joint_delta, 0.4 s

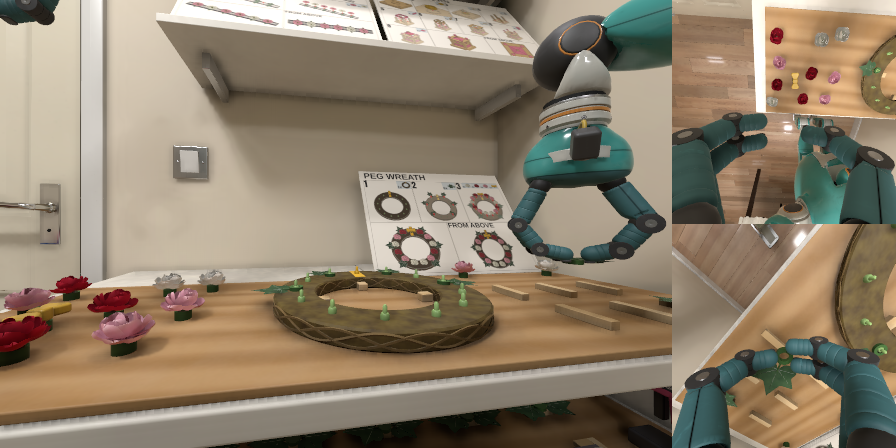R joints 115 99 -78 120 107 -89 0, 422 -326 937, -1 0 -100, 68 73 0, 9, tips 0 -15 129, 12 10 129, -12 14 131. L joints 163 77 -106 81 -55 110 -53, 480 284 1179, 0 0 -100, 0 -100 0, 32, tips 0 25 130, 12 -24 131, -12 -24 131. Torso joints 383. Base. Head -9 0. Camera 184 -15 980, 99 -16 0, -16 -99 0

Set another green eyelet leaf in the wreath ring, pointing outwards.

R517399512500497497973491t500502499i500500500m500496498 L500500500500500500500501t500500500i500500500m500500500
